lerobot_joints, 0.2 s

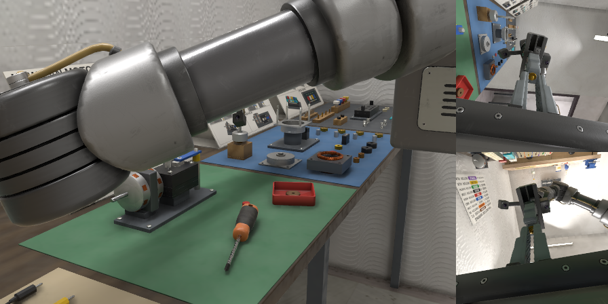R joints 69 42 -88 109 -1 23 62, 496 -11 233, 0 100 1, -99 0 -13, 7. L joints 63 43 -78 109 -10 24 150, 496 21 232, 0 -100 0, -13 0 99, 13. Torso joints 749. Base. Camera 57 739 345, 45 -85 -26, -89 -46 -1
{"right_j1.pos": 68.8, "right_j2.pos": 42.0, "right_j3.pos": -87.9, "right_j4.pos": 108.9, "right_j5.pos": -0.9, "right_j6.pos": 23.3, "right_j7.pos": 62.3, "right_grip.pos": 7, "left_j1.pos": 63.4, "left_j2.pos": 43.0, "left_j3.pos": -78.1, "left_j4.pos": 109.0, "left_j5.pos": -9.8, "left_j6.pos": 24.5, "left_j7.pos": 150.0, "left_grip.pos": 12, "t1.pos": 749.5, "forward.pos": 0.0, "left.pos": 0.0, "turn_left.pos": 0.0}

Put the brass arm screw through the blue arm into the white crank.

{"right_j1.pos": 70.4, "right_j2.pos": 42.8, "right_j3.pos": -88.9, "right_j4.pos": 109.0, "right_j5.pos": -2.3, "right_j6.pos": 23.4, "right_j7.pos": 57.9, "right_grip.pos": 0, "left_j1.pos": 65.3, "left_j2.pos": 46.8, "left_j3.pos": -79.2, "left_j4.pos": 110.6, "left_j5.pos": -11.3, "left_j6.pos": 25.5, "left_j7.pos": 140.1, "left_grip.pos": 17, "t1.pos": 749.6, "forward.pos": 0.0, "left.pos": 0.0, "turn_left.pos": 0.0}
